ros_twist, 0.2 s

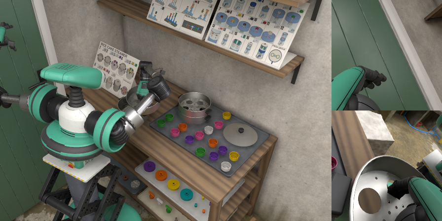R 483 -103 965, 6 3 -100, -91 -41 -7, 44, tips 15 19 123, 24 80 125, 7 75 124, -10 43 56, -22 42 51. L 149 471 1382, 72 30 -62, -44 -49 -75, 96, tips 15 12 123, 21 -106 124, 4 -106 125, -13 -107 122, -28 -104 102. Base. Camera -699 -896 2052, 68 38 -63, 49 -87 0

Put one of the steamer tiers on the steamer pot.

right_twist: {linear: {x: -0.031, y: 0.092, z: -0.035}, angular: {x: 0.06, y: 0.15, z: -0.71}}
right_gripper: {position: 0.029}
right_thumb: {thumb_x: 0.000, thumb_y: 0.000, thumb_z: 0.000}
right_index: {index_x: 0.000, index_y: 0.000, index_z: 0.000}
right_middle: {middle_x: 0.000, middle_y: 0.000, middle_z: 0.000}
right_ring: {ring_x: 0.000, ring_y: 0.000, ring_z: 0.000}
right_little: {little_x: 0.000, little_y: 0.000, little_z: 0.000}
left_twist: {linear: {x: 0.000, y: 0.000, z: 0.000}, angular: {x: 0.00, y: 0.00, z: 0.00}}
left_gripper: {position: 0.096}
left_thumb: {thumb_x: 0.000, thumb_y: 0.000, thumb_z: 0.000}
left_index: {index_x: 0.000, index_y: 0.000, index_z: 0.000}
left_middle: {middle_x: 0.000, middle_y: 0.000, middle_z: 0.000}
left_ring: {ring_x: 0.000, ring_y: 0.000, ring_z: 0.000}
left_little: {little_x: 0.000, little_y: 0.000, little_z: 0.000}
cmd_vel: {linear: {x: 0.000, y: 0.000}, angular: {z: 0.00}}
